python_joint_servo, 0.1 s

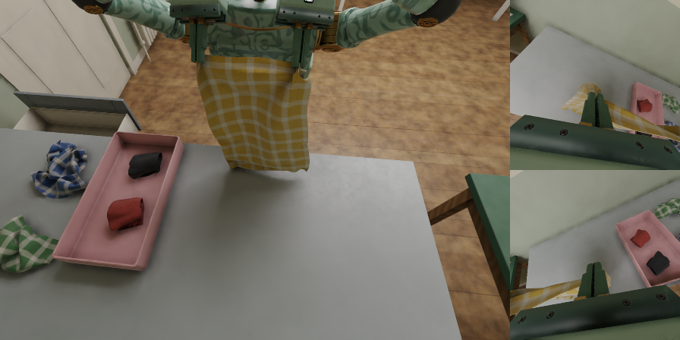R joints 143 32 -74 119 138 -130 144, 444 -105 440, 73 0 -69, -12 -98 -12, 2. L joints 145 34 -76 120 137 -127 141, 444 115 441, 72 0 -69, 12 -98 13, 3. Torso joints 231. Base. Camera 910 76 764, -51 -6 -86, -11 99 -1
right.servo_j([2.492, 0.555, -1.297, 2.078, 2.404, -2.269, 2.506])
right.gripper.move(0.002)
left.servo_j([2.524, 0.598, -1.327, 2.087, 2.399, -2.217, 2.456])
left.gripper.move(0.003)
torso.move(0.231)
base.move(0.000, 0.000, 0.000)

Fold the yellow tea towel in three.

right.servo_j([2.384, 0.553, -1.301, 2.069, 2.338, -2.274, 2.488])
right.gripper.move(0.003)
left.servo_j([2.409, 0.597, -1.324, 2.084, 2.321, -2.211, 2.434])
left.gripper.move(0.000)
